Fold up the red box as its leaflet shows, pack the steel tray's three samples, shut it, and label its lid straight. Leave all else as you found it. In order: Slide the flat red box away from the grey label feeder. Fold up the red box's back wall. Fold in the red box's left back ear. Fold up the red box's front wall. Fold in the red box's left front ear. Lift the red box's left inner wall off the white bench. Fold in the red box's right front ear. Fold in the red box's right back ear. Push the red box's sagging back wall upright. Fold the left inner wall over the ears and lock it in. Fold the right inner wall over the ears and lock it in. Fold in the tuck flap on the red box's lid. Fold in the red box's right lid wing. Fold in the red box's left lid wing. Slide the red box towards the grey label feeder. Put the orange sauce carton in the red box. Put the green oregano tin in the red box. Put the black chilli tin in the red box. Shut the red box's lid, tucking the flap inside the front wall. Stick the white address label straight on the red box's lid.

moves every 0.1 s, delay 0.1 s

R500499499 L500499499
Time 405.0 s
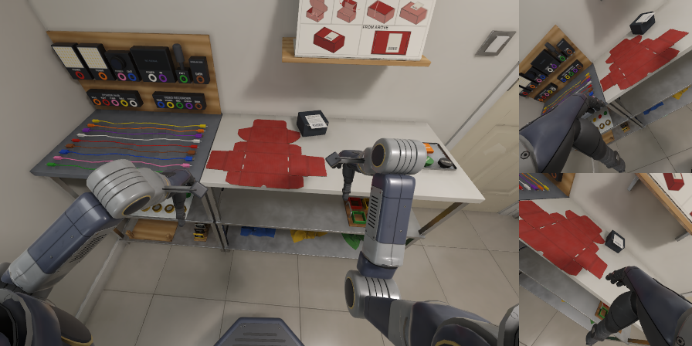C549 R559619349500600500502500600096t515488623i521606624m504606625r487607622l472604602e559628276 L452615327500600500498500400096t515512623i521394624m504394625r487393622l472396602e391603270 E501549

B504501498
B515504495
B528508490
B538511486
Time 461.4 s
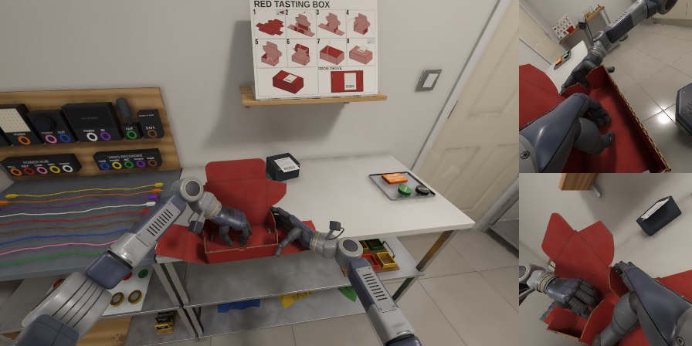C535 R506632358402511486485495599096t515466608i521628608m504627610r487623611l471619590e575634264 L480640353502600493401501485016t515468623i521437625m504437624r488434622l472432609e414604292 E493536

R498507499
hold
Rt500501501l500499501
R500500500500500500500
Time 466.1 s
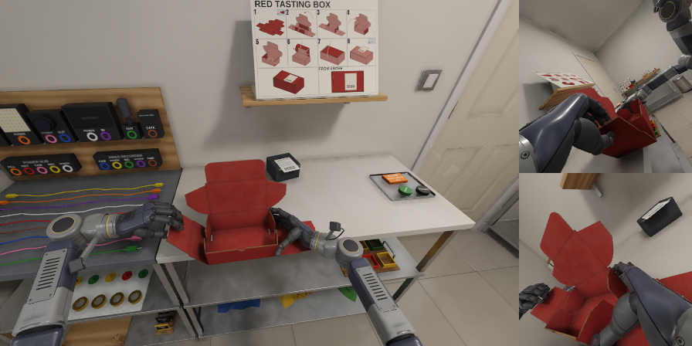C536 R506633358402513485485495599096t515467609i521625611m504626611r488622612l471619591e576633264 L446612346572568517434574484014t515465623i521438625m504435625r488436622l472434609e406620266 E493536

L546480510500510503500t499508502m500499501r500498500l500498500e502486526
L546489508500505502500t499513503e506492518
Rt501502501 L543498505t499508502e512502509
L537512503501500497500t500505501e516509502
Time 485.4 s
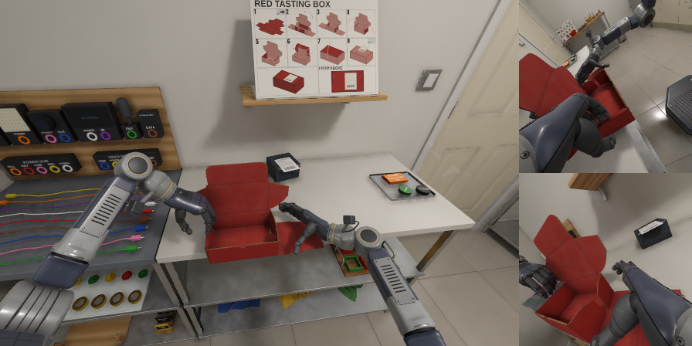C536 R522631359409539486476480595096t515464606i521630607m504630608r487630604l469626583e585629265 L456617348502600493403500477037t515476624i520424627m503422628r487430622l472428609e402598285 E493536

R519495495521492489500 L517494492501472500500i500506499m500506498
R518496495522491489500 L518497492501470498500m501508497
R518498497522491489500 L516497494500470498500i500503499
R518498498521492489500 L516498495500469498500m500502499
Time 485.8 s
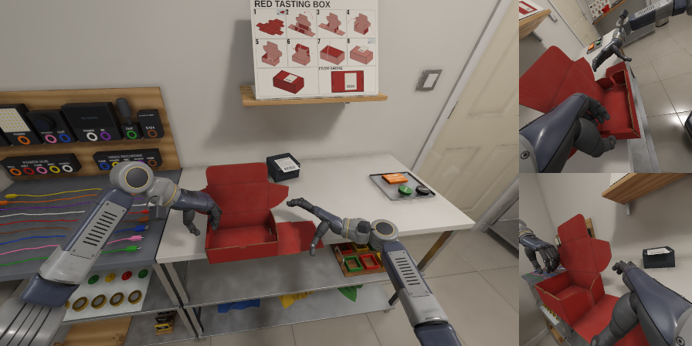C536 R530630359418556490461458582096t515464606i521630607m504630608r487630604l469625583e588627268 L463616347506600495419502441031t515476624i521430626m504430625r487430622l472428609e401604280 E493536

R518498497521491489500e510493505 L517498495501469498500
R518498496521491489500e510492504 L517498494501470498500
R514499496516493492500e506495503 L513498495500477498500
Re502498502 L506498498500489499500
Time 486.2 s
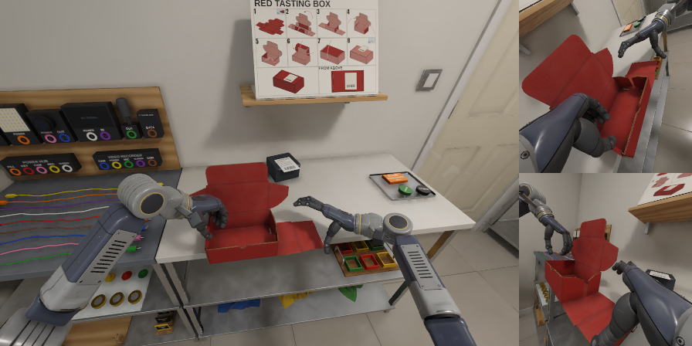C536 R538630358428569499445444562096t515464606i521630607m504630608r487630604l469625583e591624269 L470614345510599500451505413030t515476624i521431625m504431625r487430622l472428609e403608279 E493536

R500500499502499499500 L501500499500497500500
hold
hold
hold
hold
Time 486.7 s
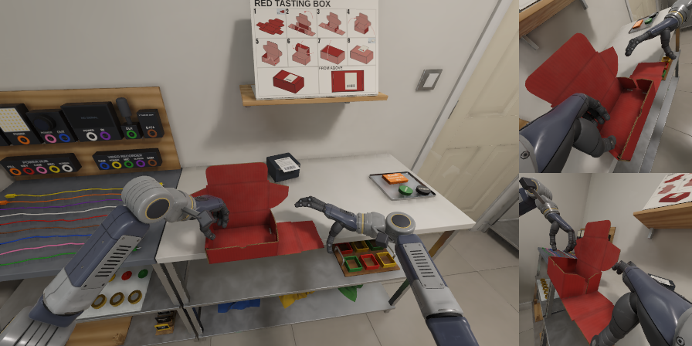C536 R538630358429570500444443560096t515464606i521630607m504630608r487630604l469625583e591624269 L470614345510599500454505412030t515476624i521431625m504431625r487430622l472428609e403608279 E493536

R500500498 L499500498
hold
L499500498
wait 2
R506501497505500500500t500504504i500496504m500496504r500496504l501497504 L505501502501492499500
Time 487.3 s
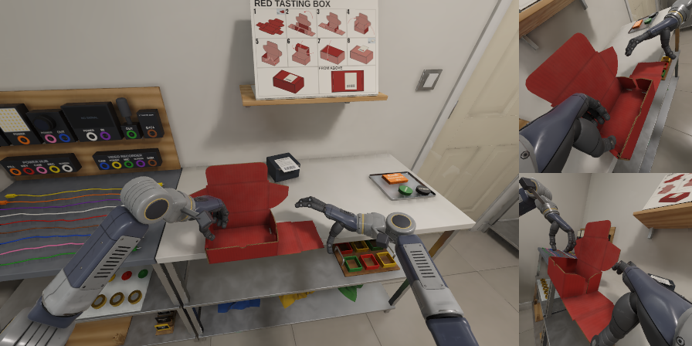C536 R538630358429570500444443561096t515464606i521630607m504630608r487630604l469625583e591624269 L470614344510599500454505412030t515476624i521431625m504431625r487430622l472428609e403608279 E493536

R512503495511499501500t500511509i500488510m500488510r500488510l503490511 L511503505501484498500
R515503494513498501500t500512509i500487510m500488510 L513503505501482497500
R515503494513497500500t500510507i500486509m500487509r500489509l502490510 L513502505502481497500e511501508
R515503494513497500500t500507504i500487508m500487508r500489508l500489509 L513502506502481498500
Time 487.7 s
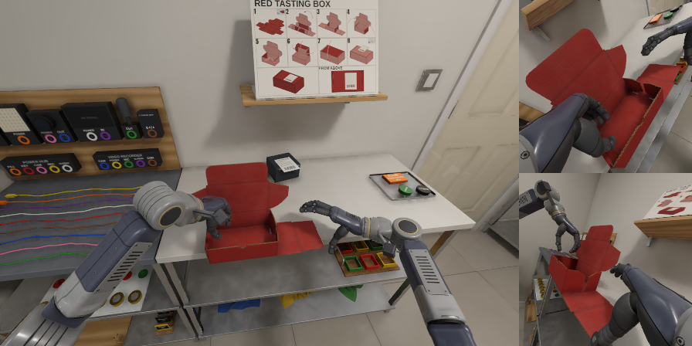C536 R543631356428569509444434550096t515474615i521618616m504619618r487620613l472616593e589626266 L474616347513599504475507403030t515476624i521431625m504431625r487430622l472428609e408610282 E493536

R514503495513498501500i500489507m500487507r500489507l500489508 L512505507502482498500
R514503495513498501500t500503502i500489505m500487504r500488505l500490507 L509517507499487500500
R515503494513498500500t500504502i500487503m500487501r500487502l500489506 L504530508497493502500
R515503494512498500500t500506504i500489502m500488500r500489501 L500541509495496504500
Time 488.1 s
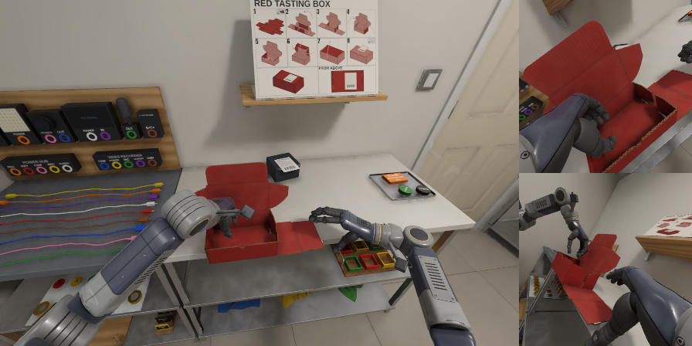C536 R550633355427565520443425533096t515480619i521604625m504603625r488606621l472604603e588627265 L479621351513599507498507400030t515476624i521431625m504431625r487430622l472428609e414612284 E493536

R514503495511498500500t500508504i500489500m500488500r500487500l500494503e504497500 L499544509495499505500e505506497
R508510496507499500500t500510504i500488500m500488500r500487500l500499501 L499535505497500503500
R501518497t500513503i500489500m500488500r500488500l500498501 L499524500
R498521497t500510502i500488500m500488500r500487500l501493503 L499518498
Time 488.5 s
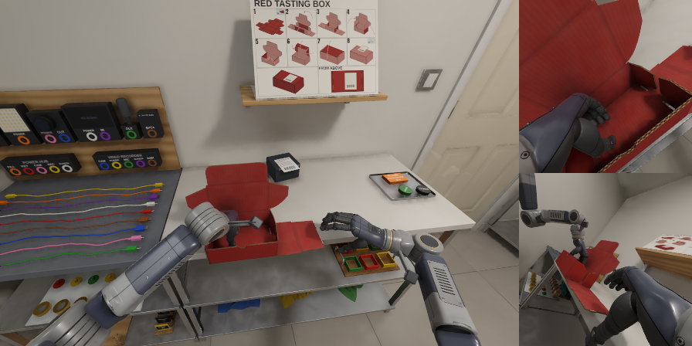C536 R555638353426561527443421522080t515491624i521587625m504586625r488588621l472597606e588627264 L479639353507600501500501400030t515476624i521431625m504430625r487430622l472428609e415615281 E493536

R498518497t500512501i500488500m500488500r500488500l501489503 L499516499
R499511499t500512500i500488500m500488500r500488500l500488502 L499515499
Rt500510500i500488500m500488500r500488500l500488500 L499516499
Rt500509500i500490500m500493500r500489500l500490500 Lt501496500i500502500m500501500
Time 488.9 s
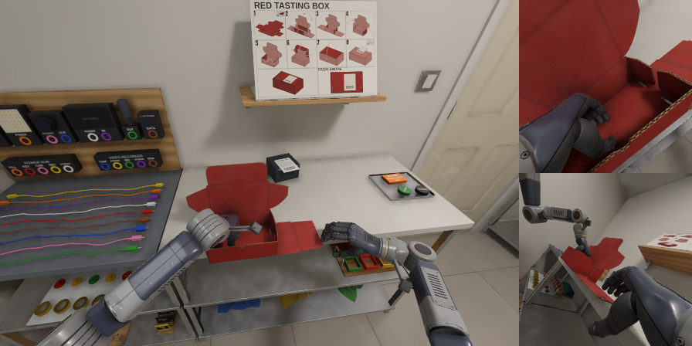C535 R555643354426561527443421522054t515505625i521574626m504573625r488575621l473584610e587628266 L479640355508600502499502400030t515476624i521431625m504430625r487430622l472428609e416616282 E493536

Rt500510500i500494500m500495500r500495500l500490500 Lt501491499i500504499m500502500
Rt500511500i500497500m500497500r500497500l500490500 Lt502486498i500506499m500503500
Rt500511500l500496500 L499515499
R499500502t500513500i500499500l500496500 Lt501488498
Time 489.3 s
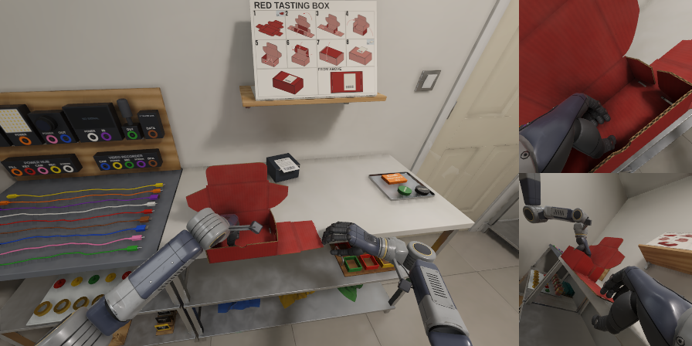C535 R555643354426561527443421522033t515518625i521566626m504566625r488567621l473570609e587628266 L479640355508600501499502400025t515474624i521436624m504431624r487430622l472428609e416616282 E493536

R499500503t500504499i500497499m500498499r500499500 Lt501491498
Rt501511497i500493498m500497499 Lt501494499i500498500m500501500
Rt500503499i500499500m500499500 Lt501496500i500497501m500500501
Rt500511499i500497500m500499500 Lt501497500i500497501
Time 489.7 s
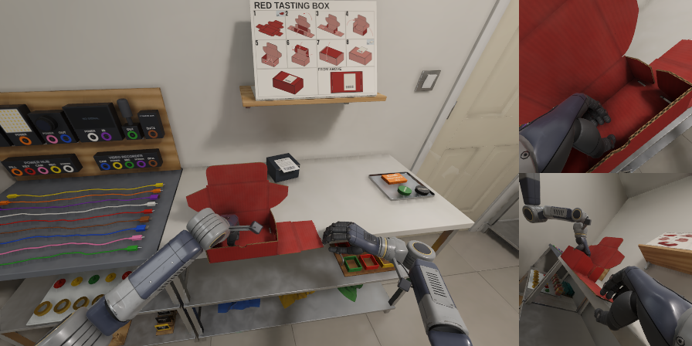C535 R555643354426561527443421522020t516527623i521561624m504564625r488566621l473568610e587628267 L479640355508600501499501400025t515474623i521436624m504432624r487430622l472428609e416616282 E493536

Rt501515497i500495499m500497499 Li500498501
R495500502t499499501i500503500m500502500 Lt501497500
R485500502i500505501 Lt501498500i500499500
R477501502500499500500m500503501 Li500499500
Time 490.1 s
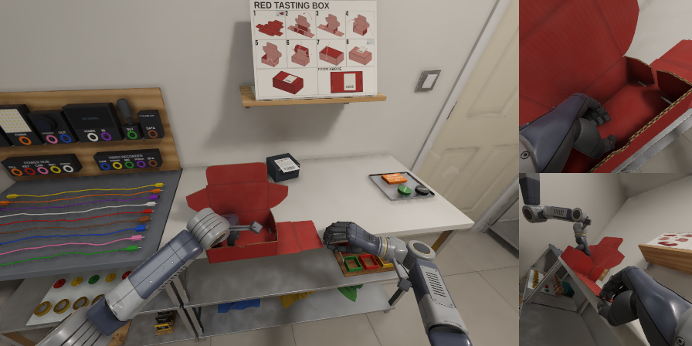C535 R553643354426561527443421522012t516535623i521561624m504563624r488566621l473568610e586628266 L479640355508600501499502400027t515475623i521434625m504433624r487430622l472428609e416616282 E493536

R474503503t500496501e493504498
R477495503500498500500e498501501 Lt501495500
R485477503500494500500e506494509 Lt501493500i500501500m500499501
R490462504500490500500e513487519 Lt501492500i500502500
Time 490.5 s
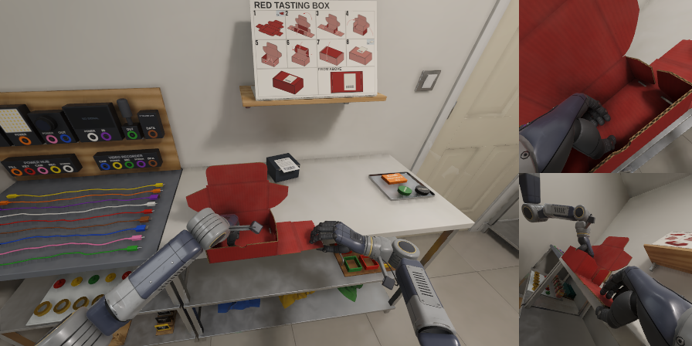C535 R543641355425561525442421520022t515528624i521565626m504565625r488566621l473568610e585628268 L479640355508600502499502400027t515475623i521433625m504433624r487430622l472428609e416616282 E493536

R488455507500487499500e516480528
R481455509500485498500e514476535 Lt501494500i500500499
R473458510500484496500 Lt501496500i500499500
R466463508499484495500 Lt501498500i500498500m500499501
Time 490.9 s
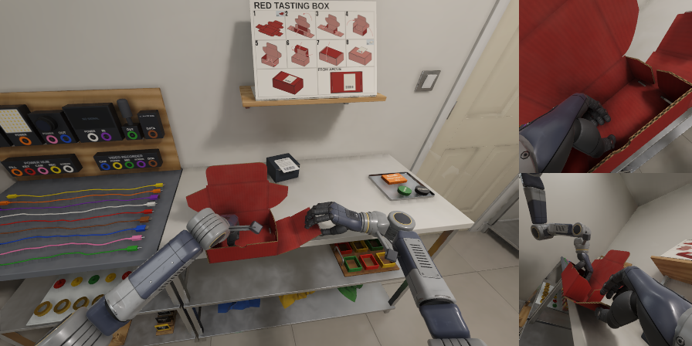C535 R534619358424564506436423505023t515527625i521565626m504565625r488566621l473568610e591618283 L479640355508600501499501400026t515474624i521434625m504433624r487430622l472428609e416616282 E493536

R460468505499486495500t500502499
R456475502500488496500e492481530 Lt501499500i500498500
R455482500500490497500t500503499e489486524
R457489497500494498500e488493517 Lt501497500i501500500
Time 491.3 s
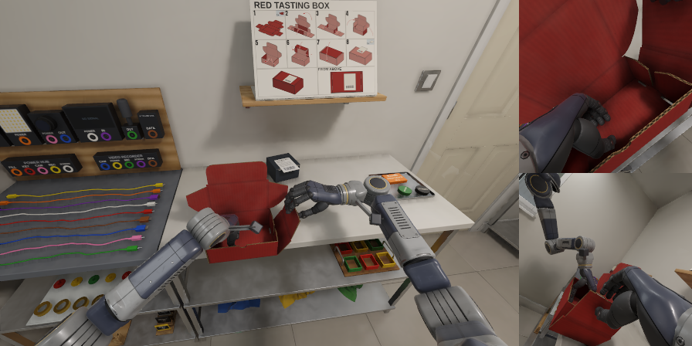C535 R519609358428569493431428493023t515527624i521565626m504565625r488566621l473568610e587609297 L479640355508600501499501400028t515475624i521432625m504433624r487430622l472428609e416616282 E493536

R459496496e488501509 Lt501494500i500502500m500499501
R463506495500499501500t499502500e487507503 Lt501490499i500504499
R468519496500500504500e485513498 Lm500500501
R487523499 Lt501492499
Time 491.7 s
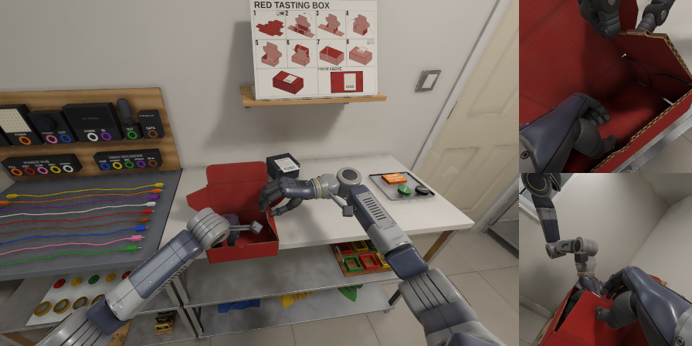C535 R502609356429569489431428490022t515528624i521565626m504565625r488566621l473568610e582611299 L479640355508600501499501400026t515475624i521435624m504433624r487430622l472428609e416616282 E493536

R521516504500500500500 Lt501493499i500499500
R545512507500500497500 Lt501495500i500498501m500499501
R549513508500500497500t500497501
R544519507500500498500e512494497 Lt501496500
